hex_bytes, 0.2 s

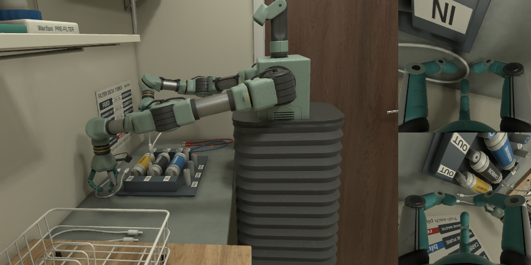R -261 389 1514, 1 84 -55, -8 -55 -83, 33, tips 0 -24 133, 21 12 133, -21 12 132. L -373 525 1150, 0 100 0, 65 0 -76, 31, tips 0 23 132, 20 -12 132, -21 -12 133. Base. Camera 552, -2 27 96, 100 6 0

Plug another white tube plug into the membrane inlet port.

800800800800800800C458008008008008008008008008008047E98997E57F77A4D13800800800806802800805803801800800800
